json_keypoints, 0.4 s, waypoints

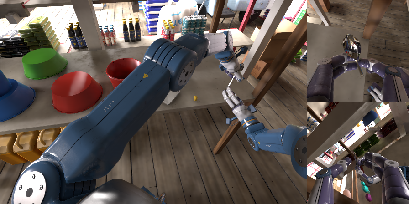R 746 55 796, 67 74 10, -64 51 58, 31, tips 0 -24 145, 12 24 147, -12 24 147. L 814 66 839, 46 -41 -79, -62 -78 4, 0, tips 0 10 129, 12 -6 130, -12 -8 130. Camera 139 47 1289, 53 40 -75, 59 -81 -1
{"right": {"points": [666.0, -32.9, 784.3, 762.5, 42.6, 781.1, 730.1, 68.3, 810.6], "thumb": [0.0, -24.3, 145.4], "index": [11.5, 23.6, 147.0], "middle": [-11.5, 23.5, 147.0]}, "left": {"points": [758.3, 115.1, 933.2, 807.3, 58.4, 839.0, 819.8, 74.1, 838.2], "thumb": [0.0, 9.5, 128.6], "index": [11.5, -5.7, 130.4], "middle": [-11.5, -7.5, 130.4]}}

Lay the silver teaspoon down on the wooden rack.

{"right": {"points": [690.4, -37.9, 795.7, 776.8, 47.9, 788.9, 746.0, 69.8, 809.3], "thumb": [0.0, -20.1, 144.9], "index": [11.5, 19.2, 146.4], "middle": [-11.5, 19.2, 146.4]}, "left": {"points": [758.1, 115.1, 933.3, 807.2, 58.4, 839.1, 819.6, 74.1, 838.2], "thumb": [0.0, 8.7, 127.7], "index": [11.5, -5.5, 129.3], "middle": [-11.5, -4.8, 129.1]}}
